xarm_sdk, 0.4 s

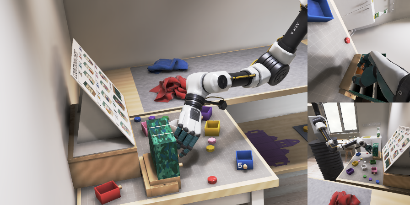R 550 -375 70, 46 -32 -82, 57 82 0, 22, tips 15 21 124, 15 72 125, 6 44 75, -10 40 66, -21 39 59. Base. Camera 1385 524 772, -59 -71 -40, -73 67 -11
arm.set_servo_cartesian([550.3, -374.7, 70.5, -179.8, 34.5, 145.2])
arm.set_gripper_position(192)
arm.move_thumb(15.3, 21.3, 124.2)
arm.move_index(15.2, 71.9, 125.3)
arm.move_middle(6.1, 44.0, 74.5)
arm.move_ring(-9.9, 40.0, 65.9)
arm.move_little(-21.2, 39.3, 59.4)
base.move(0.0, 0.0, 0.0)

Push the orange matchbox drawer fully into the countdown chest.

arm.set_servo_cartesian([548.3, -373.5, 72.1, -179.9, 34.5, 145.2])
arm.set_gripper_position(195)
arm.move_thumb(15.5, 21.8, 124.3)
arm.move_index(14.7, 72.1, 125.3)
arm.move_middle(6.1, 43.9, 74.6)
arm.move_ring(-10.7, 40.0, 66.0)
arm.move_little(-20.5, 38.8, 59.5)
